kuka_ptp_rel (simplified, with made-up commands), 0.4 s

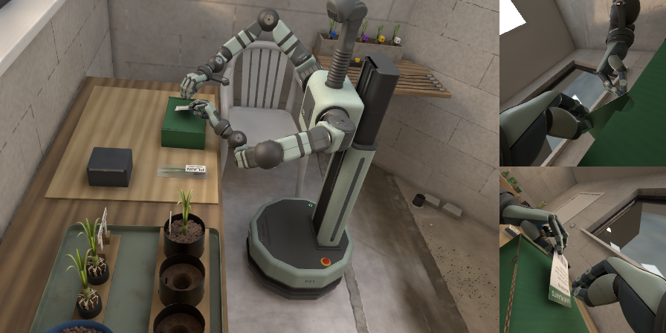R joints 137 19 10 99 -45 5 -53, 591 -50 124, 39 51 -76, 45 61 65, 0, tips 12 35 104, 18 42 105, 4 41 105, -10 42 102. L joints 95 33 46 112 -80 32 -139, 570 45 129, 92 -34 -19, -9 30 -95, 0, tips 13 -36 103, 20 -45 105, 5 -46 104, -8 -36 47. Torso joints 546. Base. Camera 555 1327 903, -14 -77 -62, -99 7 13

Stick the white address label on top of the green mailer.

R: PTP_REL {A1 -3.13, A2 -1.73, A3 1.33, A4 0.00, A5 -0.01, A6 3.13, A7 -1.47}
L: PTP_REL {A1 -3.17, A2 1.93, A3 3.42, A4 -0.14, A5 2.33, A6 -2.30, A7 -0.76}
SET_torso({t1 -2.6})
